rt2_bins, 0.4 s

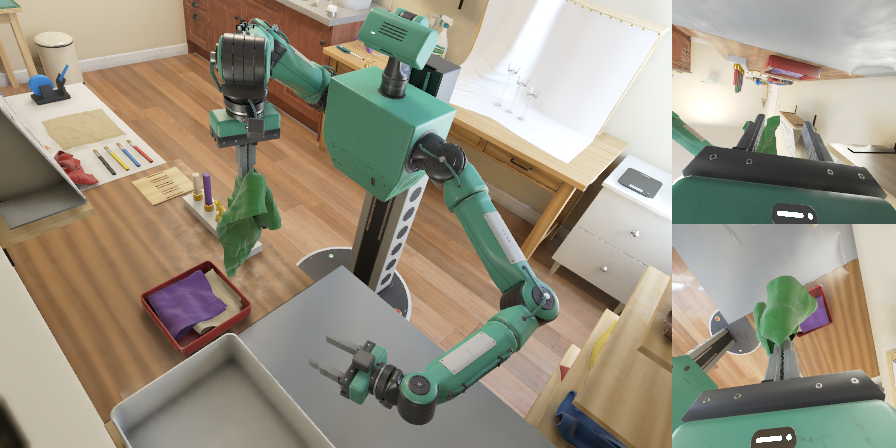R 625 116 1257, 0 0 -100, 97 -25 0, 2. L 617 378 955, 24 -95 -21, 97 24 0, 55. Base. Camera 991 646 1727, -58 -46 -67, -71 69 14

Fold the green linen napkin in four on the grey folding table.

0 119 164 126 128 128 128 254 128 128 128 128 128 128 127 128 128 128
